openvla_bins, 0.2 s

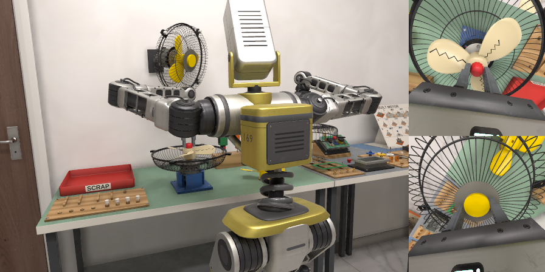R 450 -54 1316, 4 99 16, -95 -2 32, 54. L -65 34 1205, 4 99 16, -94 9 -32, 29. Base. Camera 407, -4 -99 -16

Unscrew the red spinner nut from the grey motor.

128 128 128 128 128 128 102 128 128 128 125 45 115 1 128 128 128
